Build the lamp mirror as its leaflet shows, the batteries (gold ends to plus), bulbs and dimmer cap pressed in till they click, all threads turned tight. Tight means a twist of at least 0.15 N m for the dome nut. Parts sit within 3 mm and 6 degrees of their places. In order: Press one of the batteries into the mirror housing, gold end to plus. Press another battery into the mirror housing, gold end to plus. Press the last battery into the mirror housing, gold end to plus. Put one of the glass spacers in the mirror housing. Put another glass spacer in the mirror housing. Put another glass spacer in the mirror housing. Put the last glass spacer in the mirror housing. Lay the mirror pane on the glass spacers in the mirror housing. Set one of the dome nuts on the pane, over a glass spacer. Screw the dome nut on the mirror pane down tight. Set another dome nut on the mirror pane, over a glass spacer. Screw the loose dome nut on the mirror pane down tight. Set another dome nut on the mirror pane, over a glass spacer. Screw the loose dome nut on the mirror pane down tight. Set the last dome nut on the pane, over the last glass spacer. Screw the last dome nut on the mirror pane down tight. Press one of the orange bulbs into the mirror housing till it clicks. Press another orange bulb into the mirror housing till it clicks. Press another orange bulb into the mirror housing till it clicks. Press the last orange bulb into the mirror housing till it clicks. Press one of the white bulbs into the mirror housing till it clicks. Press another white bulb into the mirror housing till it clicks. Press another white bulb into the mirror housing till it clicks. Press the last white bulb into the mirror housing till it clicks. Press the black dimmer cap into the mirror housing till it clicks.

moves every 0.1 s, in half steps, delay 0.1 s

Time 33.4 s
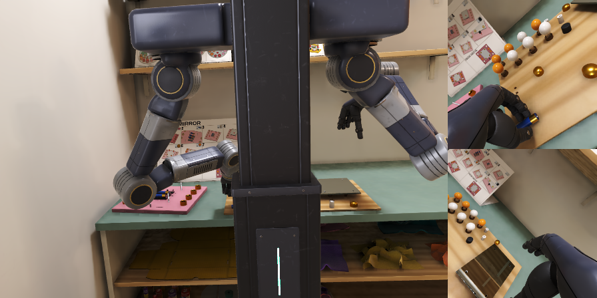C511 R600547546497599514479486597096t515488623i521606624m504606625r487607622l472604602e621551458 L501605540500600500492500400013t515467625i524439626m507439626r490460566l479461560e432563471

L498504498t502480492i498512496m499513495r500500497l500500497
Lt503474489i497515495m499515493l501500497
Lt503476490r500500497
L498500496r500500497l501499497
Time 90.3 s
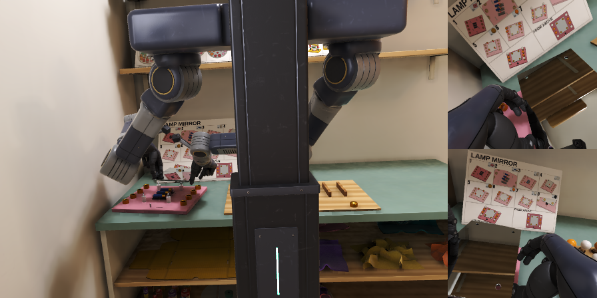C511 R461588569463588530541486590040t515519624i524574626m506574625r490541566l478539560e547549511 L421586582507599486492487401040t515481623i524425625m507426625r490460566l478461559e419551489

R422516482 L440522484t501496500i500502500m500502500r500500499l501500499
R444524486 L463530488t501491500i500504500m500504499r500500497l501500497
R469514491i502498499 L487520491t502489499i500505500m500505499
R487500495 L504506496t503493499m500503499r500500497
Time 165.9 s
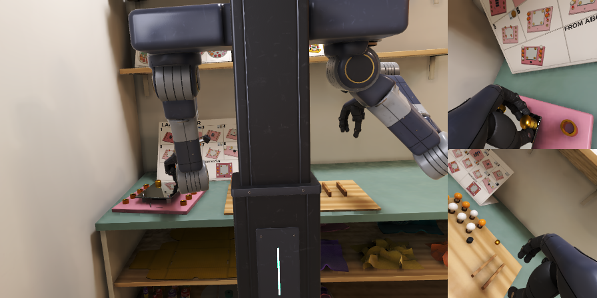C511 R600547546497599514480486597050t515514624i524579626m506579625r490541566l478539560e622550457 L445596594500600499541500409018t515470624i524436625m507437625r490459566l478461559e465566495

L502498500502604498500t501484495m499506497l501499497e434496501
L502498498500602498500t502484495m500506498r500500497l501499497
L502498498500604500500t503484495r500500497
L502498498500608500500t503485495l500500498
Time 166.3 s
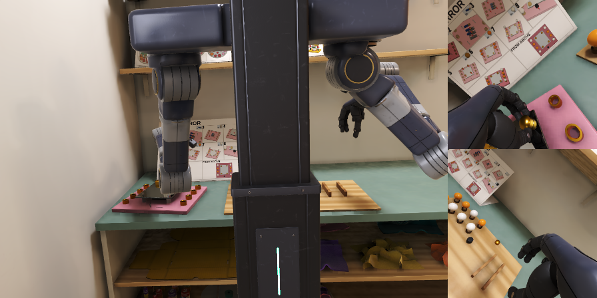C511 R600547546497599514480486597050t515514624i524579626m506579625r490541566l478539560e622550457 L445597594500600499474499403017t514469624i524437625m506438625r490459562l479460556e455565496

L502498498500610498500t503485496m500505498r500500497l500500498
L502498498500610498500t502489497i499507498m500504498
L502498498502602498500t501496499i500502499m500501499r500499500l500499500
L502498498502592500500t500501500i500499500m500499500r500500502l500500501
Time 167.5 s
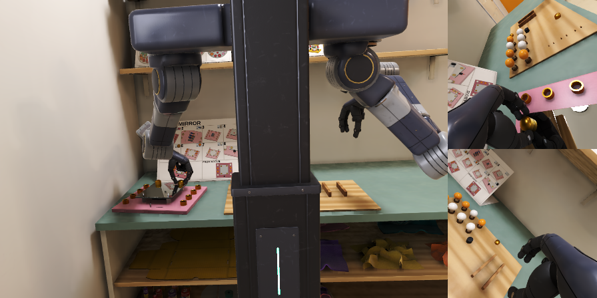C511 R600548546497599514480486597050t515514624i524579626m506579625r490541566l478539560e622550457 L446597594500600500406500465024t514473624i524434625m506435624r490459561l478460555e442550516

L500496498500398500500m500499500r500500501l501500501
L500500498500392500500
L500500498500390500500
L500498500500392500500t500501500i500499500m500499500r500500501l500500501
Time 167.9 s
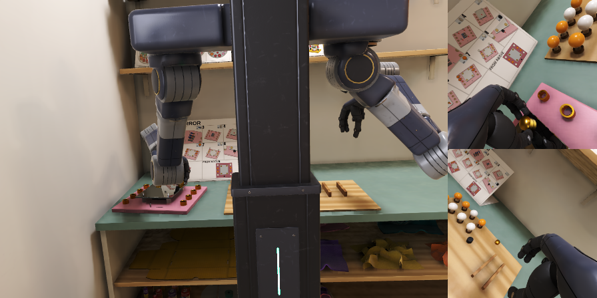C511 R600547546497599514480486597050t515514624i524579626m506579625r490541566l478539560e622550457 L445596594500600499460499408023t514472623i524434625m506434625r490459562l479460555e452563500

L502498500500394500500t500501501r500500502l500500502e557522466
L502498500500396502500m500499501l500501502e571512485
L500500500500400502500t501501501r500500502l500501502e569502503
L500500500500400502500r500500502
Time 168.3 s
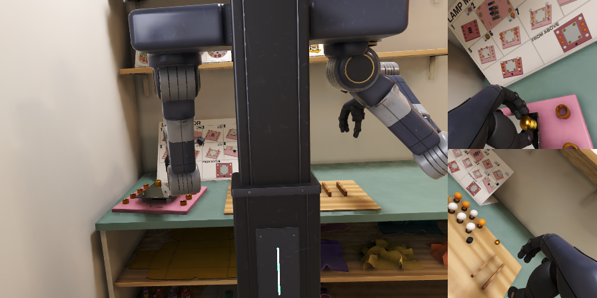C511 R600547546497599514480486597050t515514624i524579626m506579625r490541566l478539560e622550457 L446596594501600500528500404026t514473624i524433625m506433625r490460564l479460557e462566495

L502500500498396502500l500500502
L500500500498392502500t500495500i500504500m500505500
L500500500498390500500t500495500
L502498500498418502500i500504500
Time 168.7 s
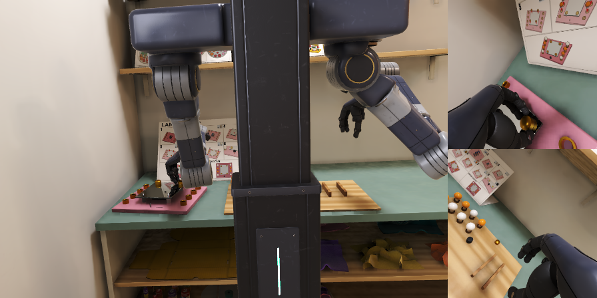C511 R600547546497599514480486597050t515514624i524579626m506579625r490541566l478539560e622550457 L445596594501600500588499453023t515472624i524435625m506435626r490460566l479461559e470563502

L502498500498500502500t501495499i499500500m500501499
L500500498498576500500t502489497i499503499m500504498r500500497l500500497
L498500496500606500500t502487496i499504498m500505497l501500497
L498498496500610500500t500487496i499505498m500506497
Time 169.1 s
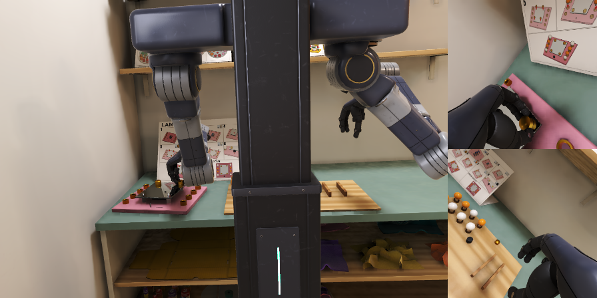C511 R600548546497599514480486597050t515514624i524579626m506579625r490541566l478539560e622550457 L446596594500600500581499441018t516470624i523436625m506437625r490460564l479461558e471562503

L498498500500608500500t499486495i499506498m500507497r500500497l501499498e454516465
L498498502502606500500t498484494i499509497m500509496l500500498e434506481
L500498500502602500500t499481493i499510497m500510496r500500497l500500498e431496497
L500498500502602498500t499479492r500500497l500500498
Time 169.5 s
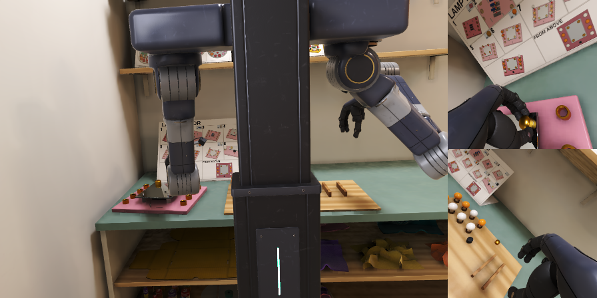C511 R600547546497599514480486597050t515514624i524579626m506579625r490541566l478539560e622550457 L446597594500600499514499401017t516469624i523437624m506437625r490460561l479460555e461566495

L498496500500606498500t500478492i499510497m499512495l500499498
L500496500500608498500r500499497l500499498
L500496500502610498500t500480493i499509497m499511495l500499498
L500496500502610498500t500484495i499506498m500508497
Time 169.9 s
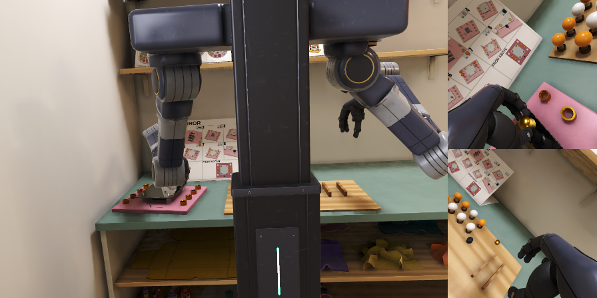C511 R600547546497599514480486597050t515514624i524579626m506579625r490541566l478539560e622550457 L446597594499600499431499427016t515469624i524438624m506437625r491459557l479459552e447559505

L500496500502604498500t500494498i499502499m500503499r500500501l500500501
L500496500500594498500t500501500i500499500m500499500
L502496500500556498500t500502500i500498500m500498500r500501501
L502496498500486498500i500498500m500497500
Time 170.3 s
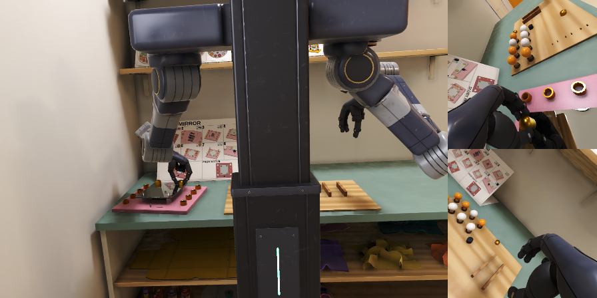C511 R600547546497599514480486597050t515514624i524579626m506579625r490541566l478539560e622550457 L445597594500600500402500480020t516471624i524436624m506437625r491459558l478459553e440546519

L502496496500432500500m500498500
L500496496500406500500
L500496498500396500500i500501500
L500498498500392500500
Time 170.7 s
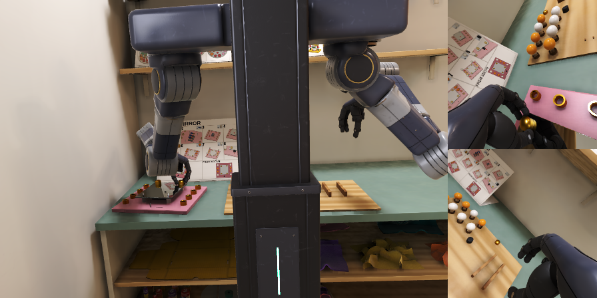C511 R600547546497599514480486597050t515514624i524579626m506579625r490541566l478539560e622550457 L445596594500600500425500434023t515472624i524435624m506434625r491460558l478459553e444555510

L500500500500390500500
L500498500500392500500
L500498500500396502500e564520475
L500498500500398502500e576508496
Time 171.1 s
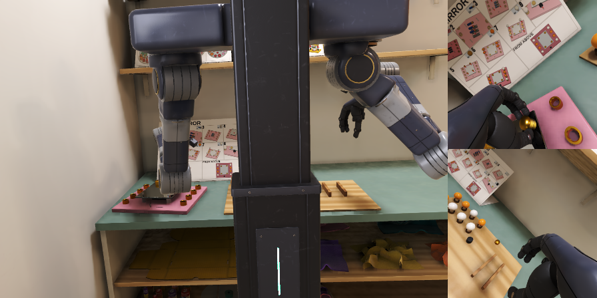C511 R600547546497599514480486597050t515514624i524579626m506579625r490541566l478539560e622550457 L446596594501600500507500400022t515472624i524436625m506434625r491460558l478459553e459566495

L502500498500400502500
L500500500498398502500
L498500500498394500500t500501501i500498501r500500502l500501502
L500498500500390500500t500499500r499500508l501502506
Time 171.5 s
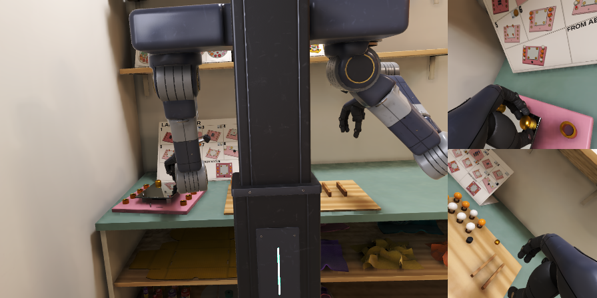C511 R600547546497599514480486597050t515514624i524579626m506579625r490541566l478539560e622550457 L446596594501600500568499427022t515472624i524435625m506434625r491460558l478459553e467566497

L502498500498390502500t501488497i499504499m500505498r499500506l501501505
L502498500498448502500t502476492i498512497m500511496r499499501l500500501
L500498500498538502500t503471489i498514496m500513495r500500497l501500497
L498498498498594500500i498512496r500500497l501500497
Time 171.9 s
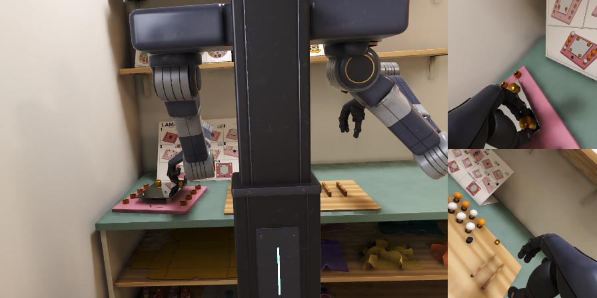C511 R601548547497599514480486597050t515514624i524579626m506579625r490541566l478539560e622550457 L446597594500600500592500461017t515469624i523438625m506437624r490460562l479460557e471561505

L498498498500608500500t503473489m499512495r500500497l501499498
L498498500502610500500t502474490r500500497l500500498
L498496500502608500500t501476491m499511496l500500498e453512471
L500496500500606500500t501479492i499510497m500509497r500499497l500500498e432502489
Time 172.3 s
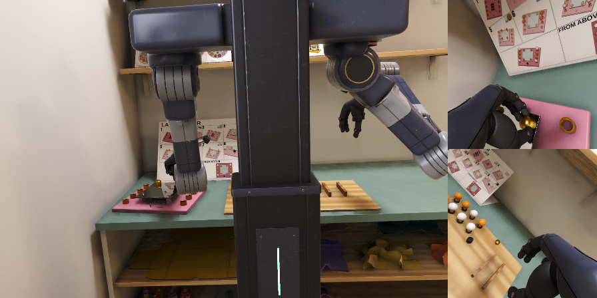C511 R600547546497599514480486597050t515514624i524579626m506579625r490541566l478539560e622550457 L446597594500600500544500410016t516468624i523437625m505437624r490460560l479460554e467566496

L500498500500602500500t501481493i499509497r500499498l500499498
L500498500502602498500t500483495i499507498m500507498r500499498e447482528
L502498500502608498500t500485495r500499499l500499499
L500498500500610498500i499506498l500499499
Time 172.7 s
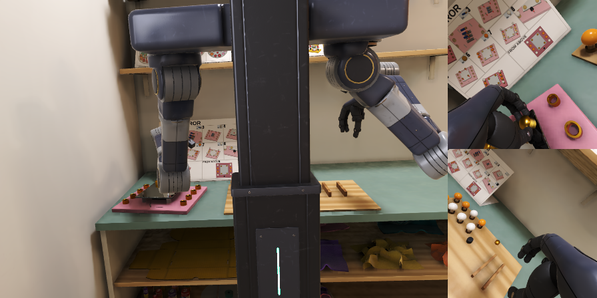C511 R600547546497599514480486597050t515514624i524579626m506579625r490541566l478539560e622550457 L445597594500600500458500409017t515469624i523437625m505437624r490459557l478459552e451563499

L500498500500610500500t500486496i499505499m501506498r500499499
L502498500502606500500t500491498i500503499m500504499
L502496498502598498500t500498500i500501500m500501500r500501500
L502496498500588498500t500501500i500499500m499499500l500501501
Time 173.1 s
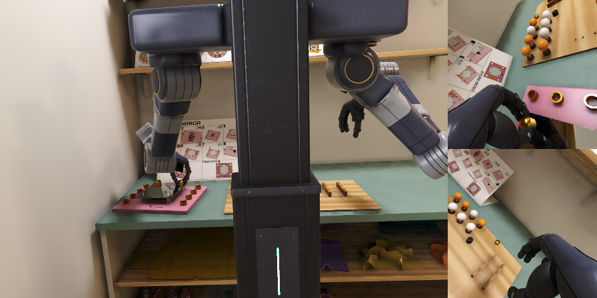C511 R600547546497599514480486597050t515514624i524579626m506579625r490541566l478539560e622550457 L445597594500600500409500458018t516470624i524437625m506437625r490458556l478459551e443553512

L500498498500558500500t500502500i500497500m500497500
L500498498500522500500i500497500m500497500
L500498496500504500500t499500499
Li499500500
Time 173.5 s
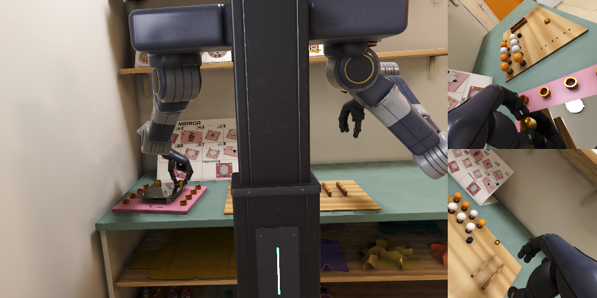C511 R600547546497599514480486597050t515514624i524579626m506579625r490541566l478539560e622550457 L446596594500600500400500492023t516473625i524434625m505435625r490459557l478460552e439541523

L500498498500496500500i500501500
L500500498500470500500
L500500498500436500500
L500498496500412500500
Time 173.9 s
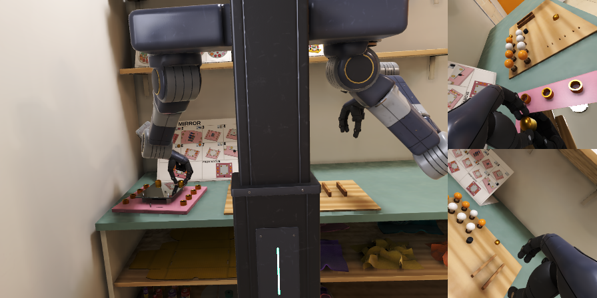C511 R600548546497599514480486597050t515514624i524579626m506579625r490541566l478539560e622550457 L446596594500600500405500468023t515473624i524435625m505434625r490459557l478460552e441548517

L500498498500400500500
L500498498500394500500
L502498498500392500500t500501500r500500501
L502498500500392500500
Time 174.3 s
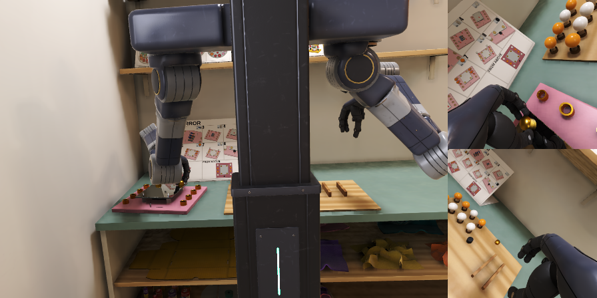C511 R600547546497599514480486597050t515514624i524579626m506579625r490541566l478539560e622550457 L445596594500600499447500415023t515472624i524435625m505434625r490459557l478460552e447560504

L502498500500394500500e558526462
L500498500500396502500e571514483
L500500500500398502500i500499500r500500501l501500501e570504501
L500500500500400502500t500497500i500503500m501503500r500500508l501501507
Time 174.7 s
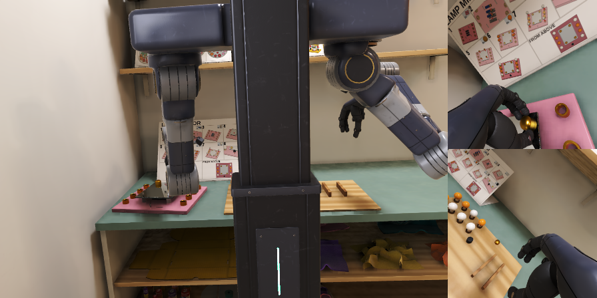C511 R600547546497599514480486597050t515514624i524579626m506579625r490541566l478539560e622550457 L445596594501600500533500406024t515473624i524435625m505434625r490459558l478460552e464566495

L502500498498396502500
L500500500498406502500m501503500
L500500500500482500500t500500501i500499500m500499500
L502500498500566500500t501491498i499504499m500504498
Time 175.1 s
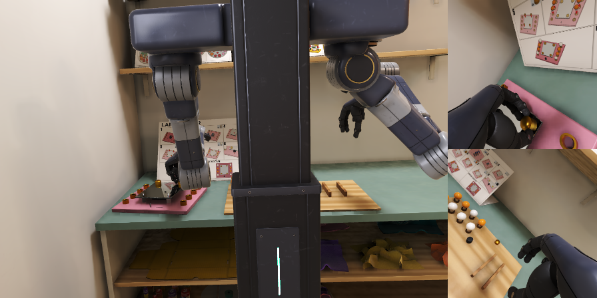C511 R600548546497599514480486597050t515514624i524579626m506579625r490541566l478539560e622550457 L446596594500600500579500438021t515472624i524437625m506436625r490460565l479461559e469564500

L500500496500602500500t502480494i498510497m499509496r500500497l500500497e462514466
L498498498500606500500t503473489i498514495m499513494e442506480
L500498500500604500500t502477491m499512495l501500497e431496497
L500498500502602500500t501478492i498515495r500500497l501499498
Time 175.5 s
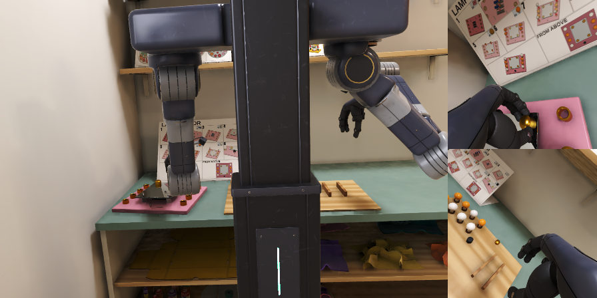C511 R600547546497599514480486597050t515514624i524579626m506579625r490541566l478539560e622550457 L446597594500600499518499402016t516468623i524437625m505438624r490459563l479461557e462566494

L500496500502604500500t500479492i498513496m500511496l501499498
L502496500500608500500t500480493i498512497m501509497r500500497l500500498
L502496500500610498500t499485495i498509498m501507498r500500497l500500498
L502498498500610498500t499487496i498507498m501506498
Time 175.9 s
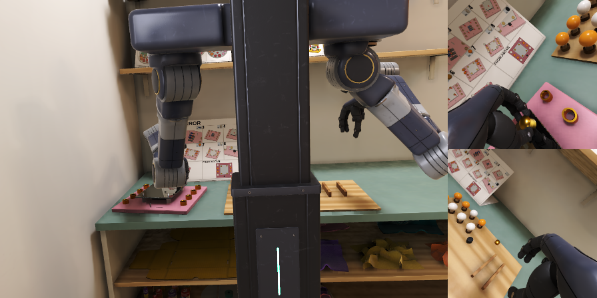C511 R600547546497599514480486597050t515514624i524579626m506579625r490541566l478539560e622550457 L445597594499600500443499418016t516469624i524438625m506439624r491460560l479460554e450562501

L502498498500604500500t500494498i499503499m500503499r500499500
L500498498500596500500t500499500i500500499m499500500r500500502l500500501
L502496496500568498500t499501500i501498500m499498500
L502496496500498500500t498502500i501497500m500496500
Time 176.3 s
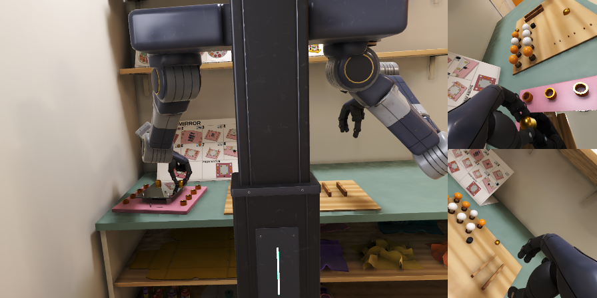C511 R600547546497599514480486597050t515514624i524579626m506579625r490541566l478539560e622550457 L445597594500600500402500479019t518471624i524437625m505439625r491459560l479460554e440547518

L500498496500438500500t497499500i500500501m501499500r499500505l500501505
L500500496500410500500t499492499i499502500m501502500
L498498498500398500500t500483496i498508498m501508498r500500502l500500502
L500498498502424500500t503474491i498512496m500512495r500500497l501499498
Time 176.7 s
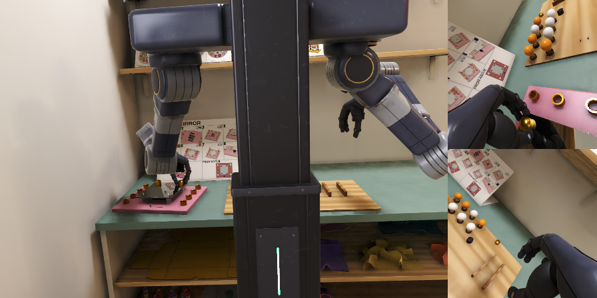C511 R600547546497599514480486597050t515514624i524579626m506579625r490541566l478539560e622550457 L446596594500600499422500438020t515471624i524437626m506436625r490460565l479461558e443554511

L500498500502468500500t504477492i498511496r500500497
Lt506480494i498509497m499512495r500500497l501499498
Lt506482494i498508497r500500497l500500498
L500496500t507473490i498512496m499515494l500500498
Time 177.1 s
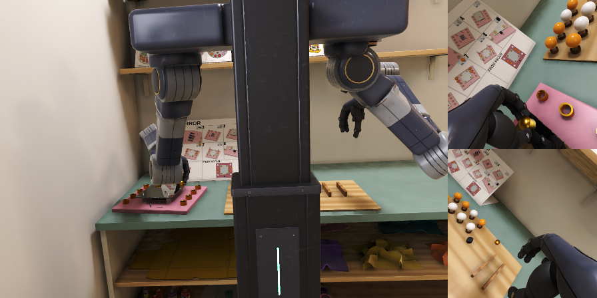C511 R600547546497599514480486597050t515514624i524579626m506579625r490541566l478539560e622550457 L446597594501600500439500421017t513469624i524438625m506437625r490460561l479460555e448560503

Lt507471488m499515493r500499497l500500498
L500498500500522502500i498513495r500499497l500499498
L500498500500554500500l500499498
L500496498500572500500r500499498l500499498
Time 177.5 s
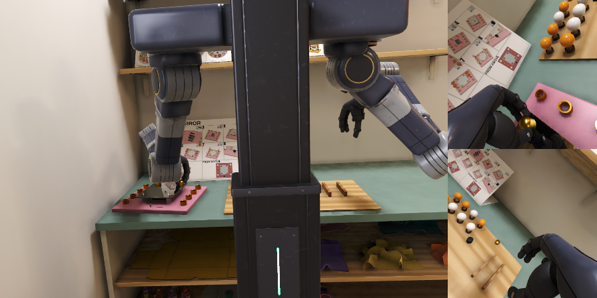C511 R600547546497599514480486597050t515514624i524579626m506579625r490541566l478539560e622550457 L446597594500600500430499429016t515469624i524438625m505439625r490459558l478459553e447559505

L500496498502574500500m500513494
L502496498500572500500
L504496496500568500500t497472489i497515495r499499499
L503496494500548500500
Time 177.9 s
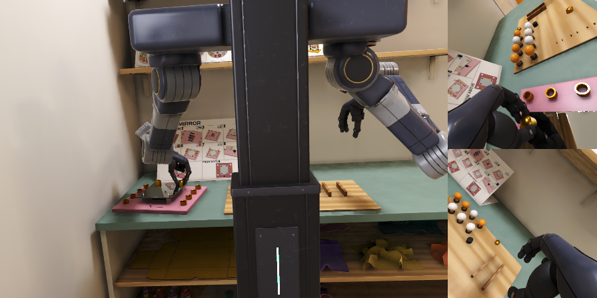C511 R600547547497599514480486597050t515514624i524579626m506579625r490541566l478539560e622550457 L445597595500600500403500476014t522468624i524437625m505441624r490458556l478458551e440548517

L501496494500520500500t494472489i498515495m501510495
hold
Lt493473489r500499500
hold
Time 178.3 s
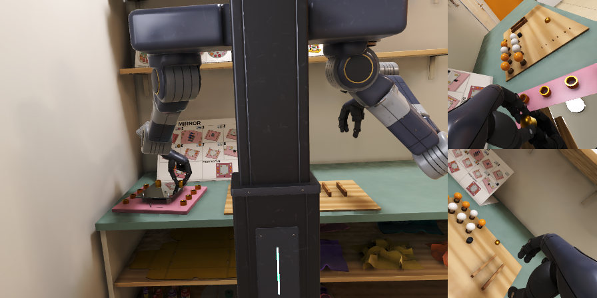C511 R600547546497599514480486597050t515514624i524579626m506579625r490541566l478539560e622550457 L445597595500600501400500491014t522468624i524437625m505441625r490458556l478458551e439541523

L502498496500500500500t492472488
hold
hold
Lt491472488
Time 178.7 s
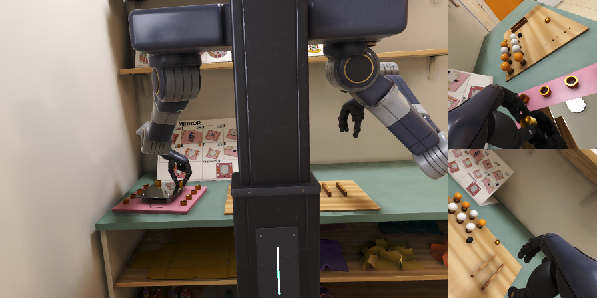C511 R600547546497599514480486597050t515514624i524579626m506579625r490541566l478539560e622550457 L445597595501600501400501491014t521468624i524437625m505441625r490457556l478458551e439541523

L502498498500500500500
hold
hold
Lt490473488i497514495
hold
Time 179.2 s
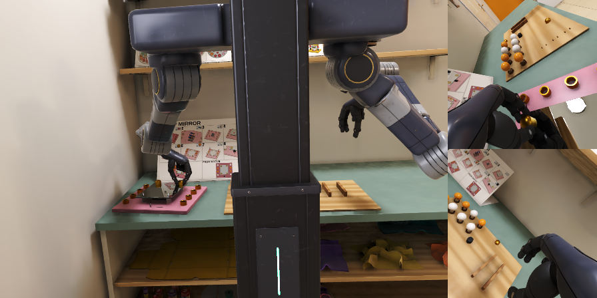C511 R600547546497599514480486597050t515514624i524579626m506579625r490541566l478539560e622550457 L445597595501600501400501491014t520468624i524437625m505440625r490457556l478458551e439541523

hold
hold
hold
L502496496500504500500t492476490i498512496m500510495
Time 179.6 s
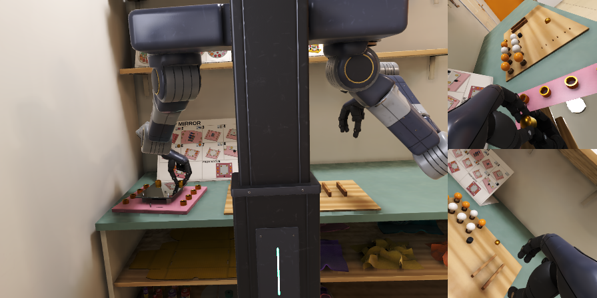C511 R600547546497599514480486597050t515514624i524579626m506579625r490541566l478539560e622550457 L445597595501600501400501491015t519468624i524437625m505440625r490457556l478458551e439541523

L504496496498506502500t496490497i499505499m500504498
L504496496498502502500t501501500i500499500m500499500
L504496496500492500500t501502500i500498500m500498500
L502496496500462500500t500502500i500496500m500497500
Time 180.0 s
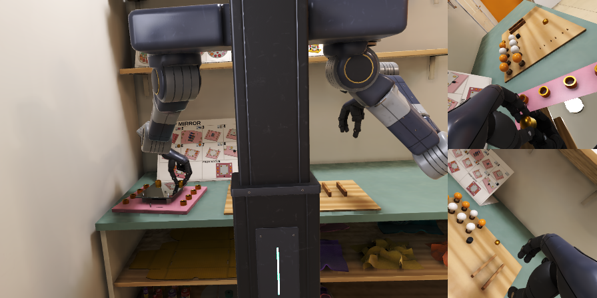C511 R600547546497599514480486597050t515514624i524579626m506579625r490541566l478539560e622550457 L446597594500600500400500492018t519471625i524436625m505439625r490457556l478458551e439541523

L500498496500430500500t500502500i500495500m500496500
L500500496500412500500t496495499i500501500m501501500r500503510l501503508
L500500498500402500500t497487497i499507499m501505499r500503508l501502507
L500498498500416500500t499478493i498512497m500511496r500501504l501501504
